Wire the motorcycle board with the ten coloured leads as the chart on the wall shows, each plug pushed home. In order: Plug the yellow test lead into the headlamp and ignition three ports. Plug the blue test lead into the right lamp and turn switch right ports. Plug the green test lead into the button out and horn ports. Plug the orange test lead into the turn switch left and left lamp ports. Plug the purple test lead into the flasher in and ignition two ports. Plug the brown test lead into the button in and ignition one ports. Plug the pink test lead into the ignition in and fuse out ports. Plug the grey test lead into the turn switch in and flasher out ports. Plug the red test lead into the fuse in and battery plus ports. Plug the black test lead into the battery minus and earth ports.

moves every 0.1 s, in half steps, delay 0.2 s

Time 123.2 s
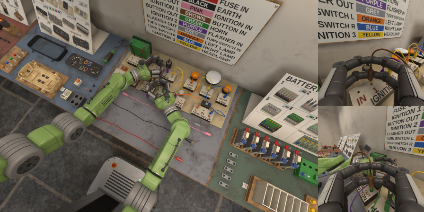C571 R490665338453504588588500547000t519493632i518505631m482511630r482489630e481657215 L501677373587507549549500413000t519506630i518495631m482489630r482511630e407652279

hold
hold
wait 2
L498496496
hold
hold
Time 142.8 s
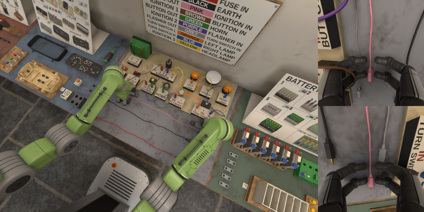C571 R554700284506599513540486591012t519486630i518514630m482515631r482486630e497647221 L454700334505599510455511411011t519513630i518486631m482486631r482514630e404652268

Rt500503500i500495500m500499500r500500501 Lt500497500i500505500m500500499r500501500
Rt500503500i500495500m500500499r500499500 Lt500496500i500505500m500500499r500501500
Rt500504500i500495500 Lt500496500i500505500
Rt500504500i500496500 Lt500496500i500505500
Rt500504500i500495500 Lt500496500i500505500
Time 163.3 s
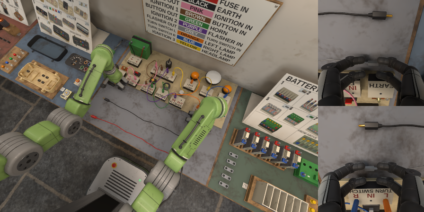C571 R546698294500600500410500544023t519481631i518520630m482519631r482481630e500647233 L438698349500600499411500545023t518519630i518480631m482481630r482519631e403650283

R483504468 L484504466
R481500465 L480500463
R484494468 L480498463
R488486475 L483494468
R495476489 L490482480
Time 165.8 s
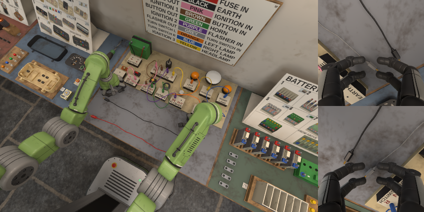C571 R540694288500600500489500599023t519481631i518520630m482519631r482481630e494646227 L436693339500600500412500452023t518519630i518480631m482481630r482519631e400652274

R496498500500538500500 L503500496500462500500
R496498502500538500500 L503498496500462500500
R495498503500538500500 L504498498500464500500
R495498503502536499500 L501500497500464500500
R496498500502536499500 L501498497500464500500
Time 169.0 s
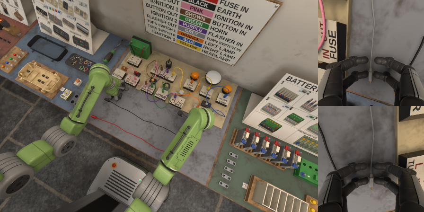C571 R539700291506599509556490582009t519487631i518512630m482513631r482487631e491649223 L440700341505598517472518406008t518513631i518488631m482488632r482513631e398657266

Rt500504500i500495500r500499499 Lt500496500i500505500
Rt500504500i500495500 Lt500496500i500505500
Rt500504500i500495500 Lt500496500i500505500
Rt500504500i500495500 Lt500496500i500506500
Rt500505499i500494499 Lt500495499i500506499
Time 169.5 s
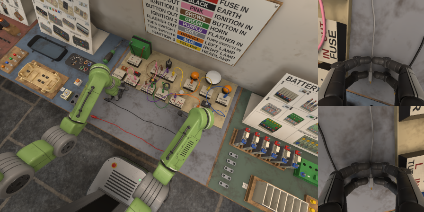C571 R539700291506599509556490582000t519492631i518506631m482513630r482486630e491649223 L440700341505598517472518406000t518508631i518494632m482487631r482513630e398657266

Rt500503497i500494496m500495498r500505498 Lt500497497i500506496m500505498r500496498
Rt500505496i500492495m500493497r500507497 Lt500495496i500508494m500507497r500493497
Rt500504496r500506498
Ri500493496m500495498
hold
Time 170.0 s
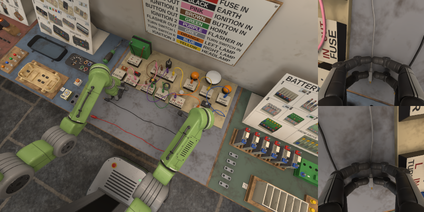C571 R539700291506599509556490582000t519492632i518505631m482511630r482487630e491649223 L440700341505598517472518406000t518508632i518494632m482489630r482512630e398657266

hold
R492482488 L495482489
R487464477 L489464477
R485446469504502503500 L493446466500498496500i500508495
R488438470508504507500t500506496i500492495m500494497r500506497 L502438463499498489500t500494496i500509494m500507496r500494497
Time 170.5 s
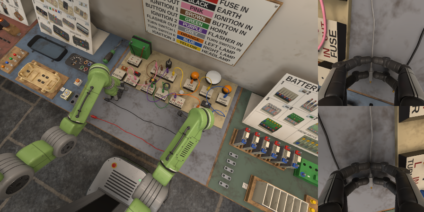C571 R538697289506599509556489582000t519492632i518505631m482511630r482488630e489648222 L439696339505598517472518406000t518508632i518494632m482489630r482512630e397657265

R498446487516506515500i500491495 L531444472497498479500i500510494r500493497
R510464506521508521500t500507496i500490494m500493496r500507496 L559460485494496469500t500493495i500511493m500508495r500492496
R518476518525510524500m500492496r500508496 L574470493493494466500m500509495r500491496
R519478522527510525500t500508495i500489493m500491495r500509495 L578474496493494463500t500492495i500512492m500510495r500491495
R518478520527510525500i500488492 L578474491493496463500t500491494i500513491m500511494r500490494
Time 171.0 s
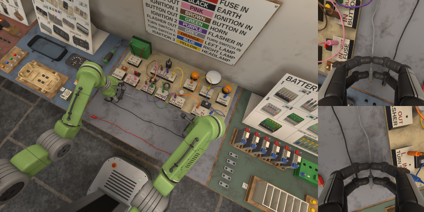C571 R538685288494597524563486577000t519492632i518505631m482511630r482488630e492645218 L449684333524596515479520404000t518508632i518495632m482489630r482512630e397655264

R516478519527510525500t500509494i500487491m500489494r500511494 L575474491494496461500i500514491r500489494
R516476519529510524500i500486491 L575472491494494461500i500515490m500512493r500488493
R516478519529510524500t500510493i500485490m500488493r500512493 L575472491494494461500t500490493m500513492r500487493
R517478521529510524500m500487493r500513493e516496497 L578474491495496462500i500516489m500514492r500487492e507514501
R517480521527510525500t500511493i500484489m500486492r500514492 L578476491495496462500t500489492i500517488m500514491r500486491
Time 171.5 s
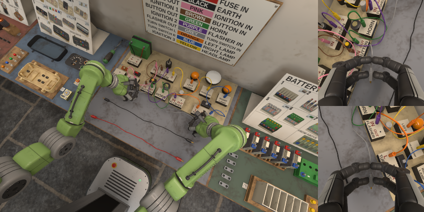C571 R542680295476585548573483566000t519492631i518505631m482511630r482488630e499643216 L471677331553584512491520402000t518508632i518495632m482489630r482512630e398655264

R517478521527510525500t500511492i500483488m500486491r500515491 L578476491494494461500m500515491r500485491
R516478519529510524500t500512492m500485491 L576474492496494460500t500488491i500518487m500516490
R513478518529510524500t500512491i500482487m500484490r500516490 L576474492496494460500i500519486m500517489r500484490
R513480518527510525500t500513491i500481486r500517489 L576474492497494461500t500487491r500483490
R515478522527510525500i500480486m500483489r500518489 L576476492495494462500t500487490i500520485m500518488r500482489
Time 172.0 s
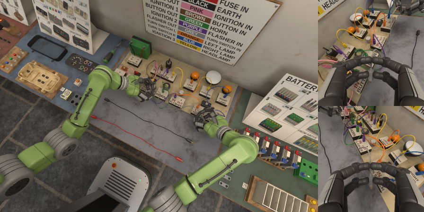C571 R547673302464561571583486555000t519493631i518505631m482511630r482488630e505642215 L494670329579560511502516401000t518508631i518495632m482489630r482512630e400657264

R515480522529510524500t500513490i500479485m500482488r500519488 L576476492494494461500t500486489m500519487r500482488
R513480523529510524500t500514490m500481488 L578476491496494460500i500521484r500481488
R512482521528512522500t500514489i500478483m500481487r500520487e513516500 L577480490496494460500t500485489i500522483m500520486r500480487e510502497
R512490521526512523500t500515488m500480486r500521486 L577486490496494460500i500522482m500521485r500480486
R512500521527510525500i500477482m500479486 L575496491495494462500t500484488i500523482m500522485r500479486
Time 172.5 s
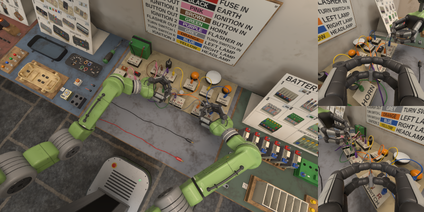C571 R551668308461536584589492545000t519493631i518505631m482511630r482488630e509644214 L514664328593534513510509401000t518508631i518495631m482489630r482511630e405658263

R511514519526510523500t500516488i500476481m500479485r500522485 L576512492495494462500i500524481m500522484r500478485
R510528517522510518500m500478484r500523484 L572526492496494464500t500483487i500524480m500523484
R505538511514506511500i500475480m500477484 L551534496497496475500t500483486i500525479m500524483r500477484
R500540504t499517487i500474479m500477483r500524483 L528532498499496485500t500482486m500525482
R494528501i500474478m500476482 L510534497i500526478m500525481r500476483
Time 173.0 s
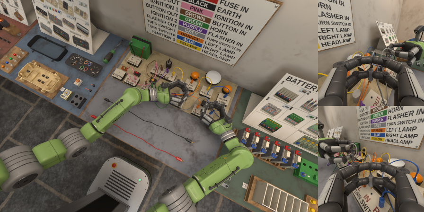C571 R554674313463511592593500537000t519493631i518505631m482511630r482488630e513646216 L534668326599505515515501401000t518507632i518496631m482489631r482511630e413657265

R492512502 L499536498
R494502501 L490530498
R496502500 L483522497
L476514496
R496498502 L471506494
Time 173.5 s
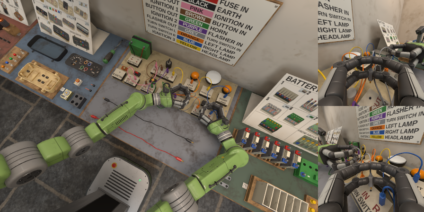C571 R554677313463511592593500537000t518493631i518505631m482511630r482488630e514646217 L533676326599503517517501401000t518507632i518496631m482489631r482511630e414658265

L473500495499500498500
L478498495
R496498497
L492498497
hold
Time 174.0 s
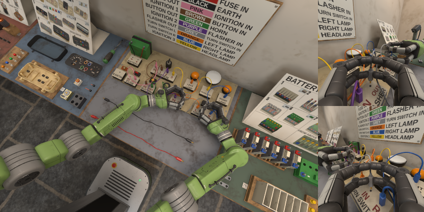C571 R554677313463511592593500537000t518493631i518505631m482511630r482488630e514646217 L528677325599503517517500401000t518507632i518496631m482489631r482511630e410661263

hold
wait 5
L496498500
hold
hold
hold
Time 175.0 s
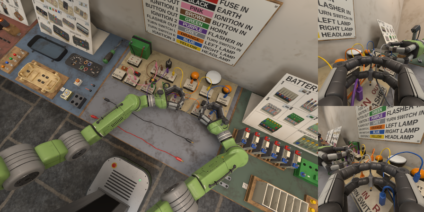C571 R554677313463511592593500537000t518493631i518505631m482511630r482488630e514646217 L528677325599503517517500401000t518507632i518496631m482489631r482511630e410661263

R496500500 L495502498
R496504500 L495504498
R495506498 L496508500
R495508498 L497506499
R496508497 L495508498
R498508496 L495508498
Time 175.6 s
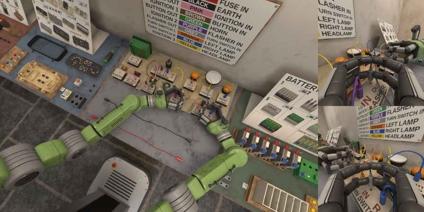C571 R554679313463511592593500537000t518493631i518505631m482511630r482488630e514647217 L528678325599503517517500401000t518507632i518496631m482489631r482511630e410661263

L496506500
Rr500525482
hold
hold
R497506495 L495508498
R498512492 L495514498
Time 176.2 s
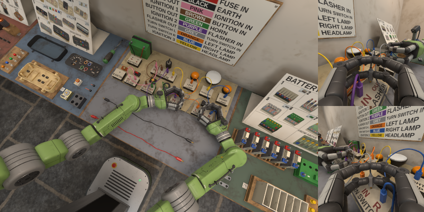C571 R554680313463511592593500537000t518493631i518505631m482510630r482488630e514646218 L528679325599502517516500401000t518507632i518496631m482489631r482511630e410661263

R497520490 L492520497
R498524492 L492526497
R497524493 L492526497
R497526493 L492530497
R497524495 L493530499
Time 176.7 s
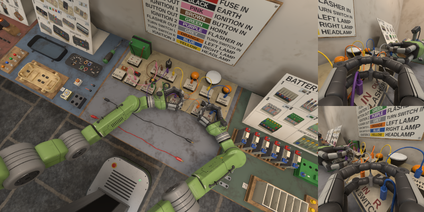C571 R554682312463510592593499537000t518493631i518505631m482511630r482488631e515646218 L527680325599501517517501401000t518507632i518496631m482489631r482511630e411660264

R496522497m500475481 L493530499
hold
hold
R496510497498500501500t500517487i500474479r500524482 L495512498499500503500
R496500497500500500500t500511491i500482486m500482487r500518488 L495502498500500500500t500488490i500518485m500518486r500482487
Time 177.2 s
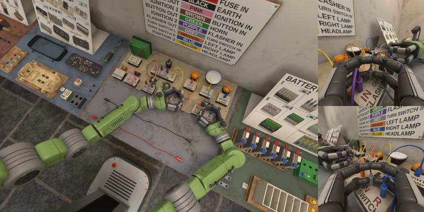C571 R554682312463510593593499537000t518493631i518505631m482511631r482488631e516646218 L527682325599501516516501401000t518507632i518496631m482489631r482511631e411660264

R497498499t500498497i500500495m500496496r500504496 L495500498t500501496i500500495m500504495r500496496
Rt500489500i500512499m500507500r500494500 L495498498t500511500i500487499m500494499r500507500
Rt500487500i500515499m500509500r500492500 Lt500512500i500485500m500492500r500508500
R495494498i500515501m500510501r500492501 L495496498t500511501i500485501m500491500r500509500
R496476497t500496501i500507501m500505501r500495501 L496476500t500504500i500493501m500492501r500505501
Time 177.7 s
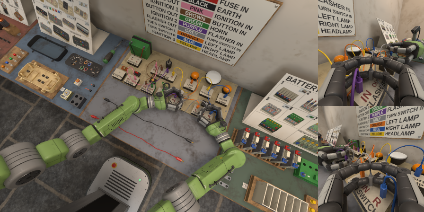C571 R554683312463510592593499537006t518488630i518510629m482513630r482486630e515647218 L527682325599501516516501401006t518513630i518490629m482487630r482513630e410661263

R496458497m500501500r500499500 L495456498i500498500r500501500
R497432495t500501500i500499500 L494430496t500499500m500500501
R499416489i500499500 L487416495i500501500m500502500
R509426467 L462426494
R513452445499498498500 L435452489502502504500
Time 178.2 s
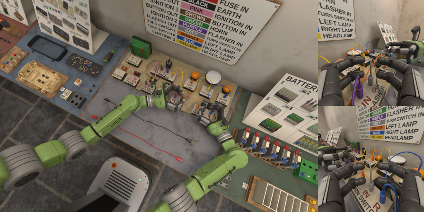C571 R554672312464511593593499537023t518481631i518520630m482519631r482480631e511647215 L527672325599501517517501401023t518519631i518480630m482479631r482519630e408662261

R508474438493496495500 L421474487501504511500m500501500
R495486447487492486500 L418486486502508519500
R480494459482488482500 L421494487504510527500
R471498467477486480500 L423498488505510533500
R468500471474484479500 L424500490506512535500
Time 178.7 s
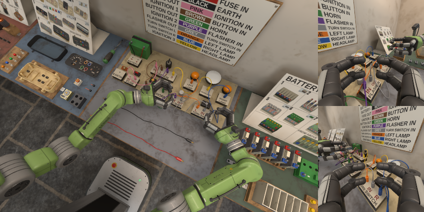C571 R555663299462519590592495540022t518481631i518519630m482519631r482481631e509647209 L509663322598511514513504401022t518519631i518481630m482481631r482519630e396665255

R467498469475484476500 L424500490504512536500
R467496469475486476500 L423498488504512536500
R467498469475486476500 L423498488504512536500
R467498469474484479500 L425500487504512536500
R468498471474484479500 L425500487504512536500
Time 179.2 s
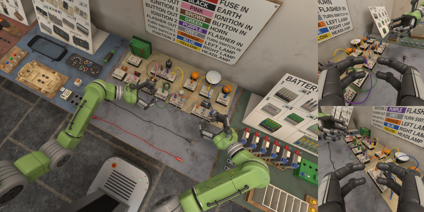C571 R548664291458546579585488552022t518481631i518519630m482519631r482481631e504645208 L490663319591540506502511401022t518519631i518481630m482481631r482519630e391663254

R468498471474486477500 L426498489504512536500
R469498473476486478500 L430500487503512534500
R474498477481488483500 L442498490504510527500
R479498484486490489500 L458500491503508521500
R489498490492494493500 L478500495
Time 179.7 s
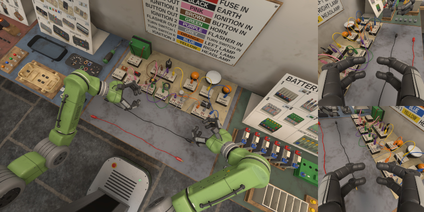C571 R540664283461569562575484564022t518481631i518519630m482519631r482481631e500642208 L470664316576565502491513401022t518519631i518481630m482481631r482519630e390660256

R496500495496498497500 L492500497498504505500
L499500498
R498498501
hold
hold
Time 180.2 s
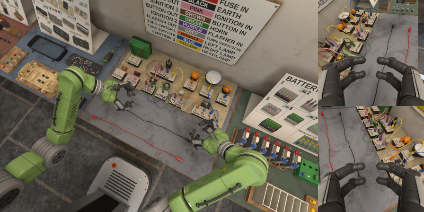C571 R539665281463573557572485567022t518481631i518519630m482519631r482481631e499641208 L467664315571571499487513402022t518519631i518481630m482481631r482519630e390658257

B496500500
B486500500
B477501500
L494494492502500499500 B477501500
B487500500
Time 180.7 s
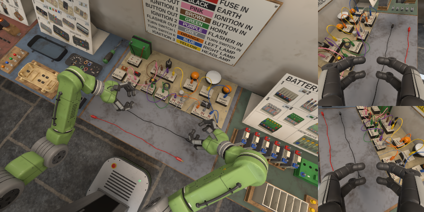C571 R538665279462574556572485568022t518481631i518519630m482519631r482481631e496641203 L466665313571571499486512402022t518519631i518481630m482481631r482519630e388658252

L498500501
hold
hold
hold
hold
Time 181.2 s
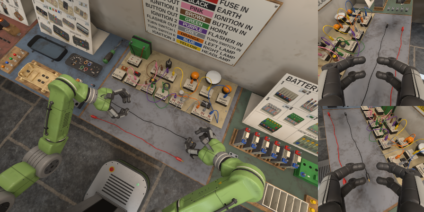C571 R535664274462573557572485567022t518481631i518519630m482519631r482481631e495641201 L463664308571571500486513402022t518519631i518481630m482481631r482519630e386658250

hold
hold
hold
hold
hold
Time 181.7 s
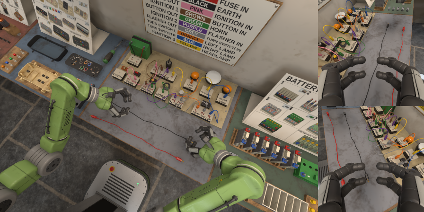C571 R535664273463573557572485567022t518481631i518519630m482519631r482481631e495641201 L463664307571571500486513402022t518519631i518481630m482481631r482519630e386658249

R492506493496498495500 L483508497501502506500
R483516484490494489500 L464516490502504514500
R475528476483490484500 L444528489503508525500
R469536473477488480500 L432538488505510533500
R469542473474486477500 L426544489504510536500
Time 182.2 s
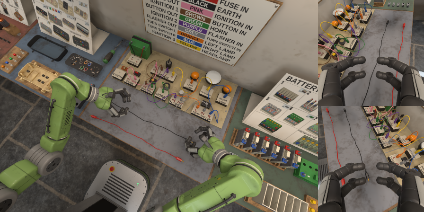C571 R533668272465579550569485571022t518481631i518519630m482519631r482481631e492642200 L457668307563577499482513402022t518519631i518481630m482481631r482519630e385658249

R469546473473486475500 L424548490505510538500
R468544471473486475500 L424546490505512538500
R466544470474486477500 L426546489505512538500
R466544472474486477500 L425546487505510538500
R468546471474486477500e462512490 L425548487505510538500
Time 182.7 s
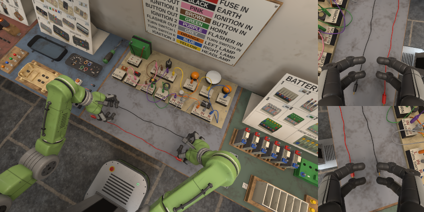C571 R526679264478593529558489581022t518481631i518519630m482519631r482481631e483646199 L439679305539592497471510405022t518519631i518481630m482481631r482519630e383656244

R468546471474484477500e463510487 L423548488503512539500
R468544471476486478500 L428546488505512538500
R474536477480488481500 L440538491504508531500
R481524484485492487500 L459526493502506523500
R489512492492496493500 L478514495
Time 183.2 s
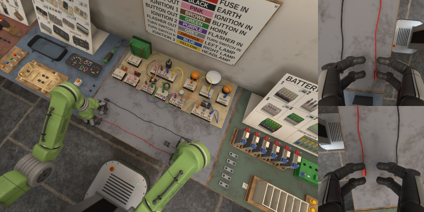C571 R518691256495600505545497589022t518481631i518519630m482519631r482481631e473651196 L419691302508600499460502409022t518519631i518481630m482481631r482519630e380658239

R496504495
hold
L499498498
R499500498 L499500498
R498504496500502500500 L497506499501496502500
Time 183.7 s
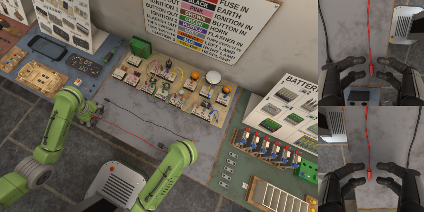C571 R517694255500600500543500590022t518481631i518519630m482519631r482481631e472652195 L415694301500600500458500409022t518519631i518481630m482481631r482519630e380658238

R497512495500504500500 L497512499503492501500
R497520493500504500500 L497520499502490499500e497506493
R497526493500504500500 L497524499500490500500e497504493
R496524495 L497522499e497500493
R496518497500502500500 L499518498
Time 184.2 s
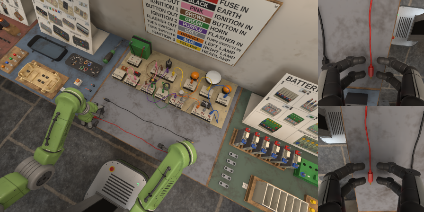C571 R516698254500600500545500589022t518481631i518519630m482519631r482481631e471654194 L414698302500600500464500407022t518519631i518481630m482481631r482519630e380659237

R499508498 L499508498
hold
hold
hold
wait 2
L501500497
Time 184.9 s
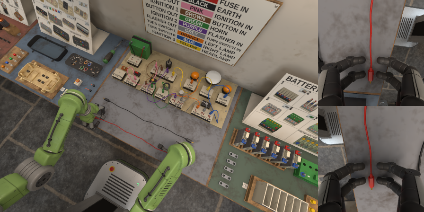C571 R516700254500600500546500589022t518481631i518519630m482519631r482481631e471655194 L414700302499600500465500406022t518519631i518481630m482481631r482519630e379660236

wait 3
Rt500505500i500495500m500495500r500505500 Lt500496500i500505500m500505500r500495500
hold
Ri500495500m500495500r500505500 Lt500496500m500505500
Rt500503500i500495500m500495500r500505500 Lt500497500i500505500m500505500r500495500
Rt500503500i500495500m500495500r500505500 Lt500497500i500505500m500505500r500495500
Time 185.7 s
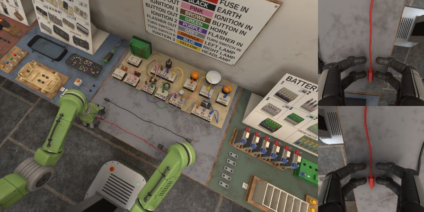C571 R516700254500600500546500589013t518486631i518515630m482515631r482485631e471655194 L415700301499600500465500407014t518515630i518485630m482485631r482515630e379660236

Rt500503500i500495500m500498500r500505500 Lt500497500m500501500r500498500
Rt500503500i500495500m500500499r500500499 Lt500497500i500505500r500501500
Rt500504500i500495500r500499499 Lt500496500i500505500m500499499
Rt500504500i500495500m500500499 Lt500496500i500505500
Rt500504500i500495500 Lt500496500i500505500
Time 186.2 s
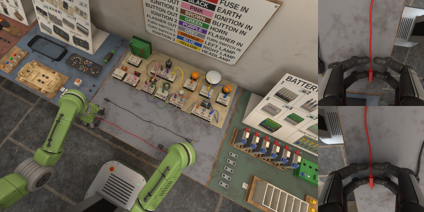C571 R516700254500600500546500589003t518489631i518509631m482514631r482487631e471655194 L415700301499600500465500407004t518511631i518491630m482486631r482514631e379660236

Rt500504500i500495500 Lt500496500i500505500
Rt500505499i500494499 Lt500496500i500505500
Rt500503497i500494496m500496498r500505498 Lt500500499i500501499r500499500
Rt500510492i500485489m500485492r500515492 Lt500494495i500511493m500510495r500489495
Rt500513489i500480484m500481488r500519488 Lt500487490i500520485m500519489r500480488
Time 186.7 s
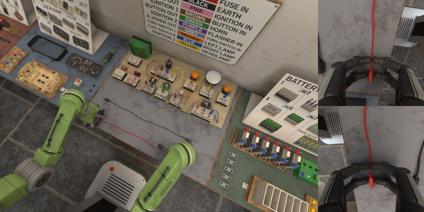C571 R516700254500600500546500589000t518492632i518506632m482514630r482486631e471655194 L415700301500600500465500407000t518508632i518494632m482486630r482514631e379660237

Rt500510493i500484489m500486492r500514492 Lt500486489i500522483m500520487r500479486
Rt500507495i500489493m500491495r500510495 Lt500489492i500517488m500516491r500484490
Rm500491496 Lt500491494i500514491m500512494r500488493
Rt500508495i500488493 Lm500513494r500487493
Ri500487492m500489495r500511495 Lt500490494i500515490m500514493
